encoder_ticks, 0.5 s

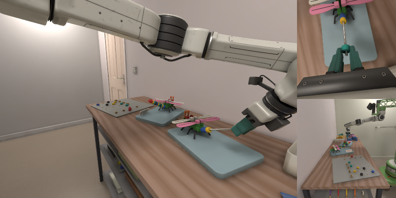R joints -25 81 99 60 -60 -103 47, 904 47 126, -6 60 -80, 99 10 0, 20. Torso joints 517. Base. Camera 518 -255 325, 26 94 -23, 96 -27 -1
1768,2974,3178,2735,1365,873,2586,20,517,0,0,2048

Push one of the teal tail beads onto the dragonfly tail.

1769,2973,3178,2733,1366,873,2587,33,517,0,0,2048
